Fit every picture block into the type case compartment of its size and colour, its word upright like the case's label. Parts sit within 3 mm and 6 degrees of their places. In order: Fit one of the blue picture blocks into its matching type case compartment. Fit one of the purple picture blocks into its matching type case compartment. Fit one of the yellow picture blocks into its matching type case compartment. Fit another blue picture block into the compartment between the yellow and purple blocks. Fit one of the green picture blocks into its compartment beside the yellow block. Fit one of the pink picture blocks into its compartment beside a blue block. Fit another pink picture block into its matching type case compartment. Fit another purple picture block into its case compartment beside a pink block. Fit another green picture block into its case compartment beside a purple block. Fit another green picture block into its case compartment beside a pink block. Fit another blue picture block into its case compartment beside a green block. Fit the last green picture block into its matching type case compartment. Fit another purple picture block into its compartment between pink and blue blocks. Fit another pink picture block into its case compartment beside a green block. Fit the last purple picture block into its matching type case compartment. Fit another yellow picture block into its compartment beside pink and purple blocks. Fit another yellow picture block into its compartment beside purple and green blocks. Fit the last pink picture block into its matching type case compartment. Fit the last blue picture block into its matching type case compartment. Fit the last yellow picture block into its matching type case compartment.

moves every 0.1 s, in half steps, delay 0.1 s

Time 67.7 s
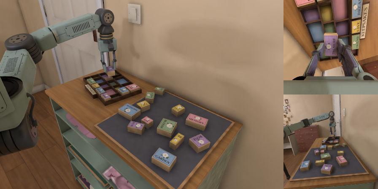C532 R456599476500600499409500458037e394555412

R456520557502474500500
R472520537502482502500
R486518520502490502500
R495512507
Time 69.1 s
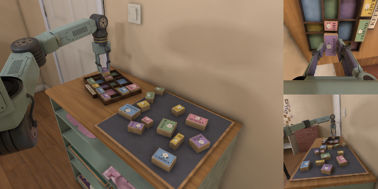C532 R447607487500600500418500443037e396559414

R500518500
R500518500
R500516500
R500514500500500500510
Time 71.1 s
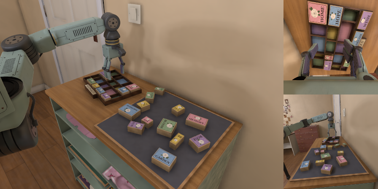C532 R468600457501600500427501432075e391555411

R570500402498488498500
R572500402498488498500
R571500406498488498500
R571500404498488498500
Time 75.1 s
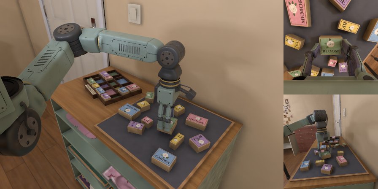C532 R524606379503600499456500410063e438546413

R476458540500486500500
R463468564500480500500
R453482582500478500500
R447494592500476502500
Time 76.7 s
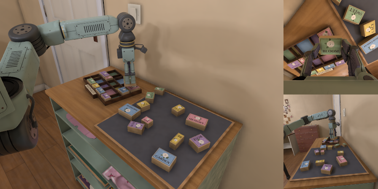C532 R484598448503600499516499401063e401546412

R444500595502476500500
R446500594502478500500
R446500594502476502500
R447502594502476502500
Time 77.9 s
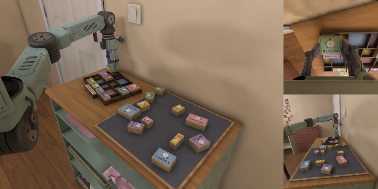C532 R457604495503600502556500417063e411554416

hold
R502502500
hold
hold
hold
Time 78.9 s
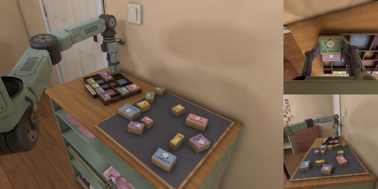C532 R458608495502600501556500417063e412556416

R500518498
R500516500
R500514500500500500510
R500508500500500500508
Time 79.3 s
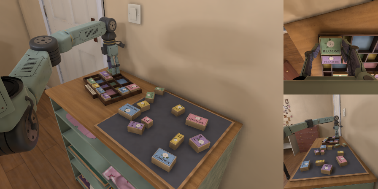C532 R458611495502600501557500417063e411558417

hold
hold
R500498500
R500482500
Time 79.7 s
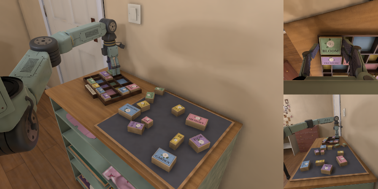C532 R458612495502600501557500417071e411558417

R500466500500500500478
R505456493500496500500
R514458482500492500500
R534462459498482500500
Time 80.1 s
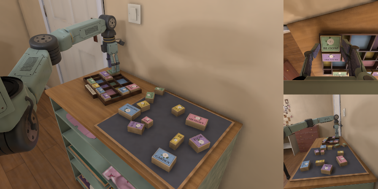C532 R458607495502600501557500418061e411555416

R551474437498474500500
R564486420498470502500
R570494412498470500500
R575498407498470500500
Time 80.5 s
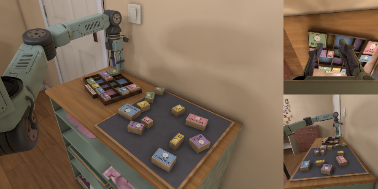C532 R467601483501600501570500428049e408550415

R575498407498470500500
R577498405498470498500
R577498407498470498500
R575498407498470500500
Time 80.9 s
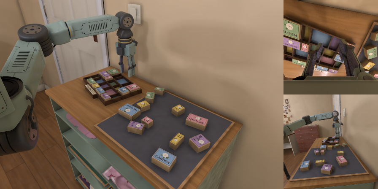C532 R483600464501600501584500445049e407546413

R575500407498470500500
R574506409498470500500
R572512412498470498500
R564516422498470500500
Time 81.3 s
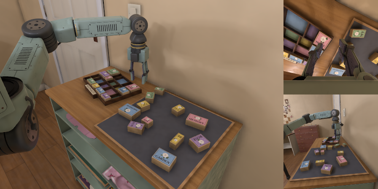C532 R498600445500600501593500464049e413542413

R551518437498474500500e532514507
R533516458498480500500e521530512
R519516477498488498500e509530510
R506510492e503514505
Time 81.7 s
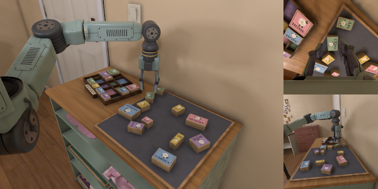C532 R509604431500600500599500483049e421545414

R503506497e500508502
R500504500500500500500
R500502500
hold
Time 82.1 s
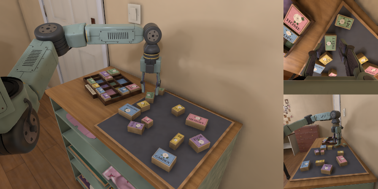C532 R510606430500600500599500484049e421546415

hold
hold
R500512500
R500522500
R500526500
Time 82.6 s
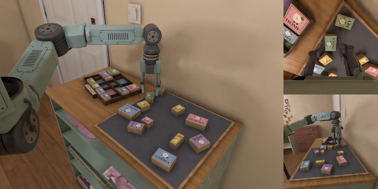C532 R510607430500600500599500484049e421546415

R500522500
R500514500
R500508500500500500478
R500504500
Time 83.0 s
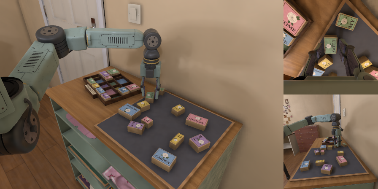C532 R510611430500600500599500484049e421548415

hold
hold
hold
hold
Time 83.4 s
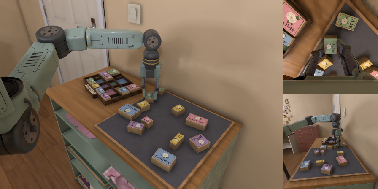C532 R510611430500600500599500484037e421549415

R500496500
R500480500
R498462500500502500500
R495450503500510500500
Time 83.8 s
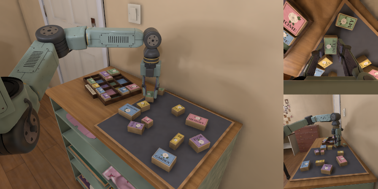C532 R510609430500600500599500484037e421548415

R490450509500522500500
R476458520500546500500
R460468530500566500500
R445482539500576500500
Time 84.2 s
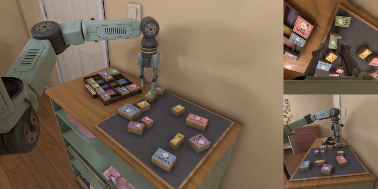C532 R506599433500600500592500461033e419545414

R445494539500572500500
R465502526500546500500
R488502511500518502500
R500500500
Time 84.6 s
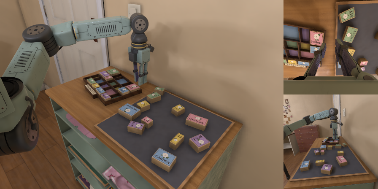C532 R497598439501600500569499428027e411547414

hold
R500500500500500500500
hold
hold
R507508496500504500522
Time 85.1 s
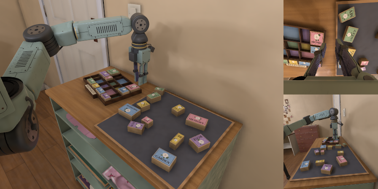C532 R498598439500600500569500428027e411547414

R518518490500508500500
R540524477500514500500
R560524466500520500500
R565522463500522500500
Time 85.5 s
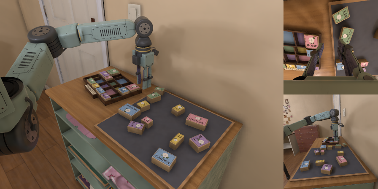C532 R503601436500600500564500423047e414549415

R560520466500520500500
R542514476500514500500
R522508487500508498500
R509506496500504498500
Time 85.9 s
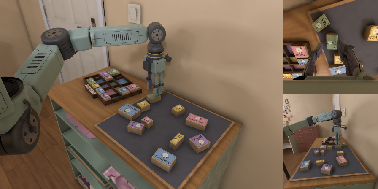C532 R514605430500600500553500415049e425551416

R502504500
hold
hold
hold
R500512500
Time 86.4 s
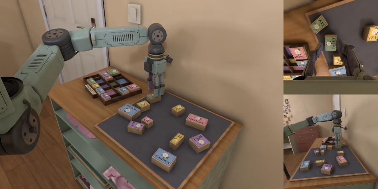C532 R514606430500600500552500415049e425551416

R500524500
R500526500
R500520500
R500514500
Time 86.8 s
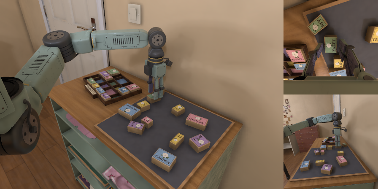C532 R514610430500600500552500415049e425553416

R498510500500500500478
hold
hold
hold
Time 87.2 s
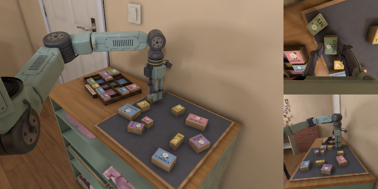C532 R514611430500600500552500415040e425554417

hold
hold
R500496500
R500480500
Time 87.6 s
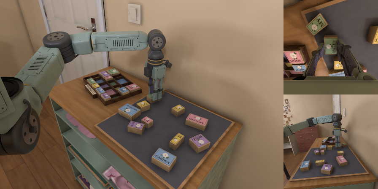C532 R514611430500600500552500415037e425554417

R500462500500502500500
R495450503500508500500
R484448512500520500500
R461456527500538500500
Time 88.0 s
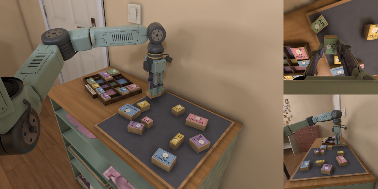C532 R513603430500600500549500413037e425551416

R441468540500554500500
R422482553500564500500
R415494558500566500500
R411502561500566502500
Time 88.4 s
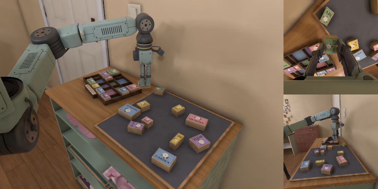C532 R500598439501600500512500401037e416550415

R413502559500564502500
R411500559500566502500
R413500559500564500500
R413506559500564500500
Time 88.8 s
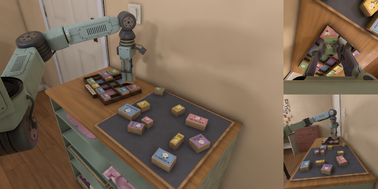C532 R482598452500600500466500406037e403553414

R413512559500566500500
R425518550500564502500
R441520540500558502500
R461520527502542502500
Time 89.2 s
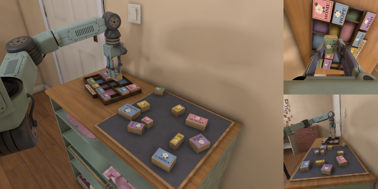C532 R466601463500600499428500431037e394557413

R477518516502524500500
R493512506500510500500
R498506502
hold
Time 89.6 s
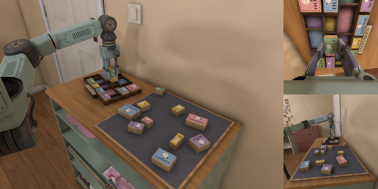C532 R462604466500600500418500443037e391559412

hold
R500500500
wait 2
R500512500
R500522500
R500524500
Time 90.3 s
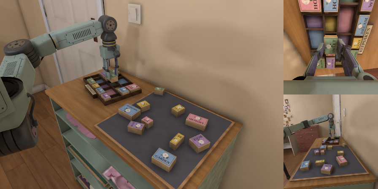C532 R462605466500600500418500443037e391560412

R500520500
R500518500
R500518500
R500516500
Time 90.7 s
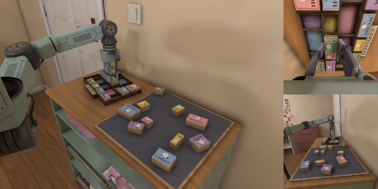C532 R462609466500600500418500443037e391562412

R500514500500502500510
R500508500500502500508
hold
hold
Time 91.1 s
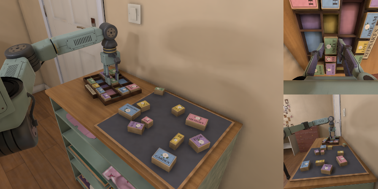C532 R461612466500600500417500444042e390563412

R500496500
R500482500
R502466498502500500540
R504458491502506500540
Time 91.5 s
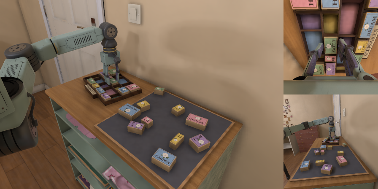C532 R461611466500600500417500444045e390563412

R508458480500516500540
R518464455498532500500e496468493
R531472429500546500500e491464490
R539486409500554500500
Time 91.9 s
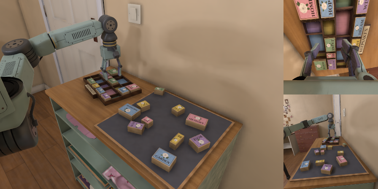C532 R463602461500600500411500454069e390558411

R542496398498558500500
R544502396498556500500
R545504391498556500500
R545504391498556500500
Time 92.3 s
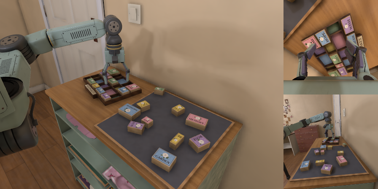C532 R472601442500600501400500491087e388555410

R544504394498556500500
R544508396498556498500
R544512396498556498500
R537516412498552500500
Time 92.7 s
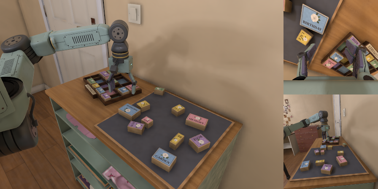C532 R482602417500600501407500536087e394556412

R533518427498548500500
R522518452498536500500
R513516475498522500500
R504510491
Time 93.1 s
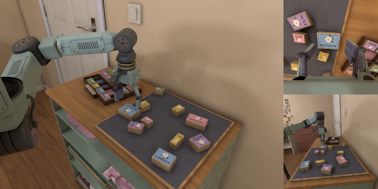C532 R487605404500600501420499561087e399558414

R502506498
hold
R500502500
hold
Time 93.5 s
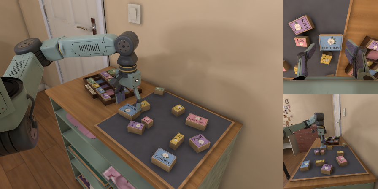C532 R488607403500600500423500564087e399559415

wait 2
R500512500
R500522500
R500526500
R500520500
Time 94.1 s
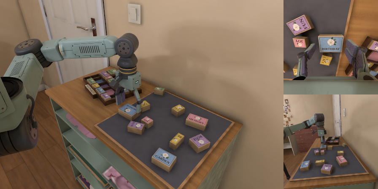C532 R488609403500600500423500564087e399560415

R498514500
R498508500500500498479
R500504500
hold
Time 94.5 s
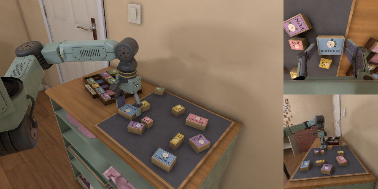C532 R487612403500600500423500564087e399562415

hold
hold
hold
R500496500
